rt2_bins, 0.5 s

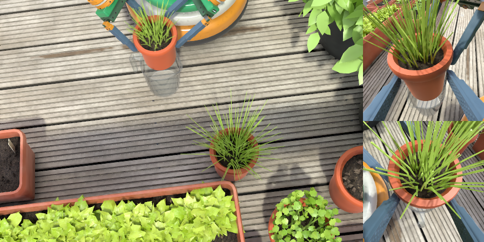R 299 -147 277, 29 50 -81, 86 -51 -1, 80. L 302 -63 278, 30 -79 -54, -93 -36 0, 80. Camera 1012 -49 1400, -37 -1 -93, 11 99 -6

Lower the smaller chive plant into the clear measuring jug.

0 125 125 125 127 128 125 0 126 124 125 129 128 125 1
